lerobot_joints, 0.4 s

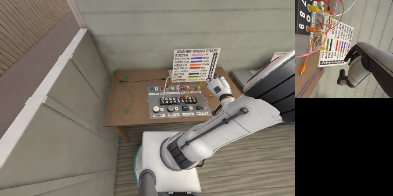R joints 58 12 138 -37 -72 -21, 510 -375 191, 64 -66 -39, 76 62 21, 22, tips 23 36 154, 24 97 157, 9 62 105, -14 57 94, -30 55 85. Torso joints 537. Base. Head 0 56. Camera 11 155 751, 55 0 -83, 0 -100 0
{"j1.pos": 58.0, "j2.pos": 12.4, "j3.pos": 138.2, "j4.pos": -37.4, "j5.pos": -72.5, "j6.pos": -21.2, "grip.pos": 16, "thumb_x.pos": 23.5, "thumb_y.pos": 36.3, "thumb_z.pos": 154.2, "index_x.pos": 23.7, "index_y.pos": 96.8, "index_z.pos": 156.8, "middle_x.pos": 8.7, "middle_y.pos": 61.6, "middle_z.pos": 105.3, "ring_x.pos": -14.1, "ring_y.pos": 57.0, "ring_z.pos": 94.2, "little_x.pos": -30.3, "little_y.pos": 55.1, "little_z.pos": 84.7, "t1.pos": 537.0, "forward.pos": 0.0, "left.pos": 0.0, "turn_left.pos": 0.0, "pan.pos": 0.0, "tilt.pos": 56.4}

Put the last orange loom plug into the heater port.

{"j1.pos": 42.8, "j2.pos": 15.8, "j3.pos": 138.7, "j4.pos": -0.2, "j5.pos": -55.3, "j6.pos": -44.7, "grip.pos": 16, "thumb_x.pos": 23.3, "thumb_y.pos": 36.0, "thumb_z.pos": 154.5, "index_x.pos": 23.6, "index_y.pos": 97.0, "index_z.pos": 156.7, "middle_x.pos": 8.9, "middle_y.pos": 62.0, "middle_z.pos": 105.1, "ring_x.pos": -14.2, "ring_y.pos": 57.0, "ring_z.pos": 94.1, "little_x.pos": -29.9, "little_y.pos": 55.1, "little_z.pos": 84.9, "t1.pos": 537.0, "forward.pos": -0.2, "left.pos": 0.2, "turn_left.pos": 0.0, "pan.pos": 0.0, "tilt.pos": 56.4}
